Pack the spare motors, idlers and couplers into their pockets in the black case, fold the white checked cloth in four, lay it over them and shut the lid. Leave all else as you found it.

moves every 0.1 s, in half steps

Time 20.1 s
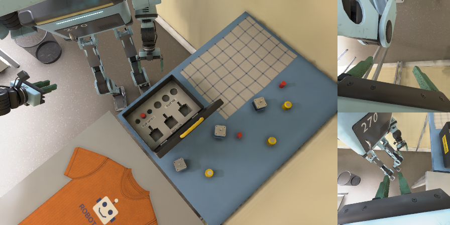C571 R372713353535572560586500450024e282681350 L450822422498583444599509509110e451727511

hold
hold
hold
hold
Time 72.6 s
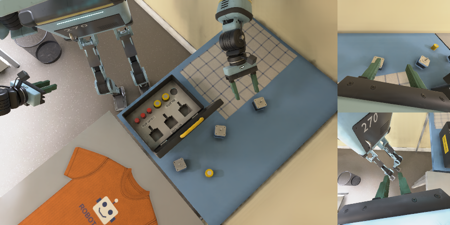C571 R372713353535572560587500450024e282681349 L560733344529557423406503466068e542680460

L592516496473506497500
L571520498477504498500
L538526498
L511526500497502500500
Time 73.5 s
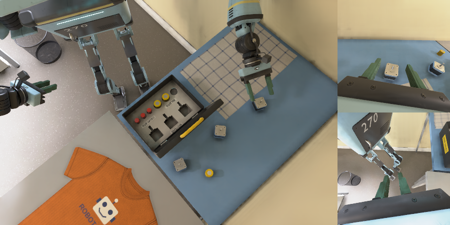C571 R372713353535572560587500450024e282681349 L572739344527546415405500469068e543682459

L499534504
L500542503500502500500
L500544500
L500546500
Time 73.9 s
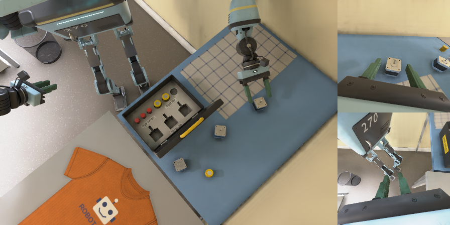C571 R372713353535572560587500450024e282681349 L572747344526545415404500471068e543685457

L500542500
L501530501
L501520501
L500510500
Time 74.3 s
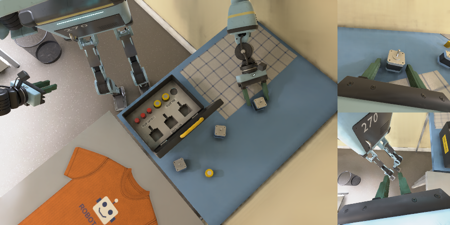C571 R372713353535572560587500450024e282681349 L572754344526545415404500471068e543688455

hold
hold
L500500500500500500460
L500500500500500500460
L500500500500500500460
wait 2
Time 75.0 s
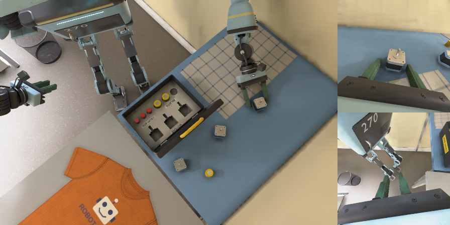C571 R372713353535572560587500450024e282681349 L572755344526545415404500471065e543689455

hold
L500500500500500500460
L501500501500500500460
L501498501500500500490
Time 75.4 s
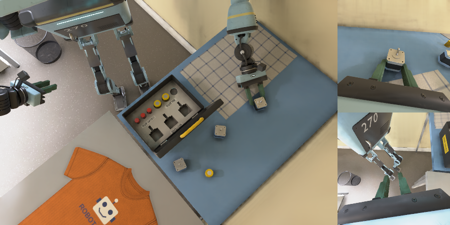C571 R372713353535572560587500450024e282681349 L572755344526545415404500471042e543689455

L500488500500500500490
L500474500500500500490
L500452500
L499442499
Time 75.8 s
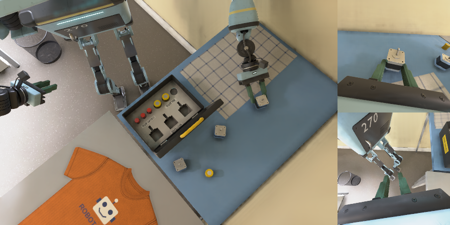C571 R372713353535572560587500450024e282681349 L572748345526546415404500471042e543686457

L499460499
hold
hold
hold
hold
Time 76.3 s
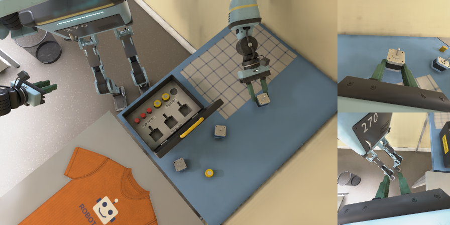C571 R372713353535572560587500450024e282681349 L572745344526546415404500471042e543683458

hold
L466478504500518494500
L432460510498536490500
L413458517500546489500
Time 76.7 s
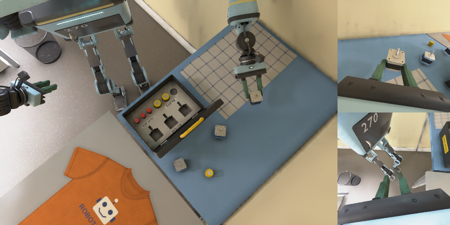C571 R372713353535572560587500450024e282681349 L563740346513545412401505488042e542680461

L401462517500552489500
L397464518500554486500
L397464518500554486500
L399466520501554484500
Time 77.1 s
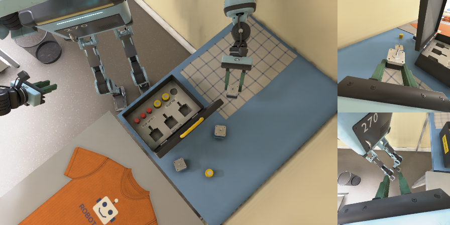C571 R372713353535572560587500450024e282681349 L540732350481545413405515528042e540676467

L404468517501554484500
L417474512502550480500
L429478505505546474500
L443486499506540467500
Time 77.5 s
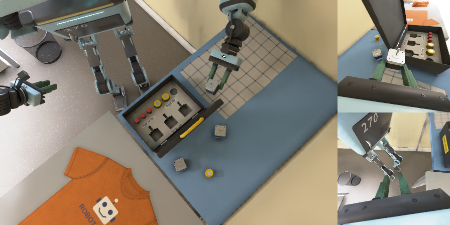C571 R372713353535572560587500450024e282681349 L523727352460554426426529561042e540674467

L457490493506536462500
L467492488506536459500
L473494485507534457500
L476494485507532457500
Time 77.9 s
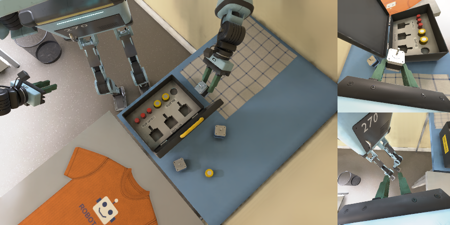C571 R372713353535572560587500450024e282681349 L517726350461568439453543577042e542678460

L476494485506532456500
L476494485504532457500
L474492484506532459500e504524440
L476492485507534457500
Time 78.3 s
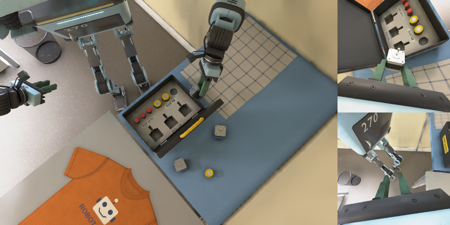C571 R372713353535572560587500450024e282681349 L511725347472583451489548587042e544685449

L476492485507534457500
L476492485507532457500
L477490484506532456500
L477492484507534457500
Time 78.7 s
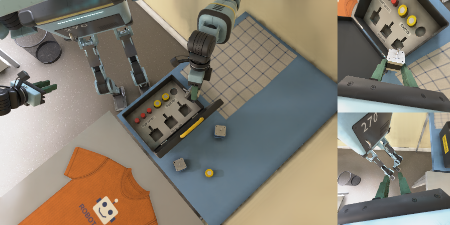C571 R372713353535572560587500450024e282681349 L506723343494592462532538586042e543689434

L477492484507534457500
L477490484507534457500
L475488482507532457500
L477490481506532459500
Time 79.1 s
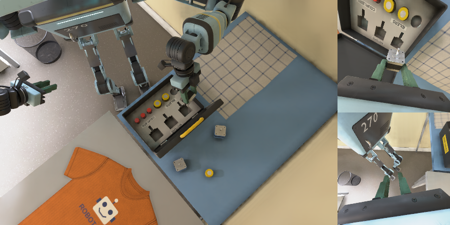C571 R372713353535572560587500450024e282681349 L501721339515593466563518576042e539690418

L480496484506532459500e480492445
L484520488505524469500e485500464
L488548492502516480500
L496570496501508490500
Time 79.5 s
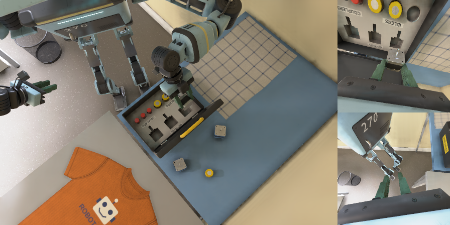C571 R372713353535572560587500450024e282681349 L498728336529589465577500564042e536691410

L499576499
L500554500500500500500
L501526501
L500508500
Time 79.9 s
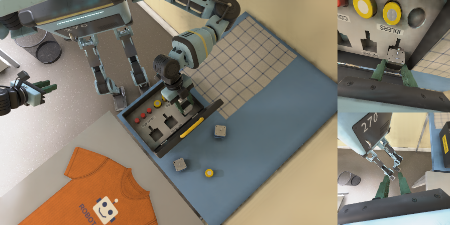C571 R372713353535572560587500450024e282681349 L498738336529589465577500564042e536696411

L499502501
hold
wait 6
L500502497
L501506493503500500500
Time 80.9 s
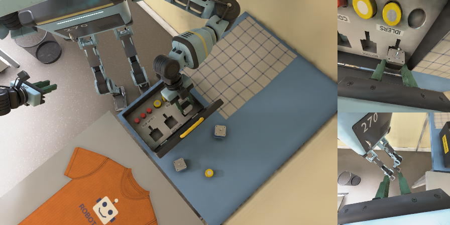C571 R372713353535572560587500450024e282681349 L498739336529589465577500564042e535697411

L500508494
L500508497
L497510500
L499512501
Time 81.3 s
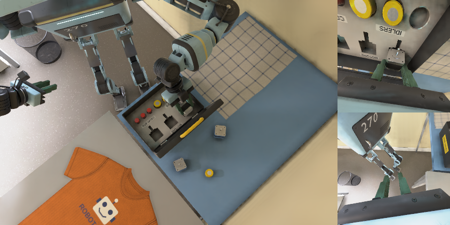C571 R372713353535572560587500450024e282681349 L498741335529590466577499564042e535698410

L500514500
L500516500
L500518500
L500518500
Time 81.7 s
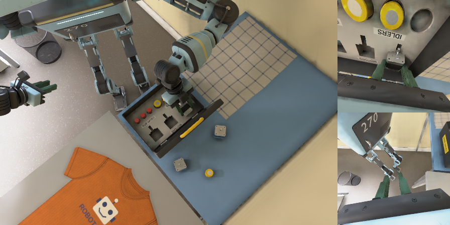C571 R372713353535572560587500450024e282681349 L498745335529590466577499564042e535699411

L500512500
L500506500
hold
hold
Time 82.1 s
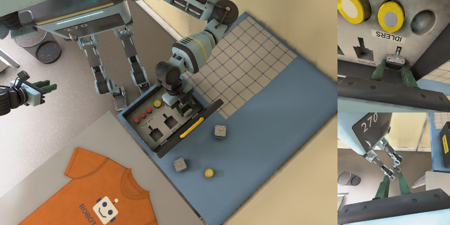C571 R372713353535572560587500450024e282681349 L498747335529590466577500564042e535700411

L500504500500500500514
L500504500500500500509
L500502500
hold
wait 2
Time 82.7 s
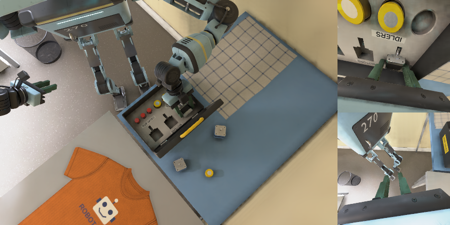C571 R372713353535572560587500450024e282681349 L498747335529589466577500564051e535700411

L500486500
L500468500
L504442501500498500500
L511428505501496501500
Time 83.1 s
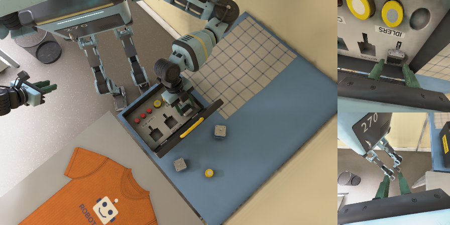C571 R372713353535572560587500450024e282681349 L499740335529590466576500564051e535697410

L532434516504494504500
L555450527507490510500
L575464535509486511500
L582472539510484512500
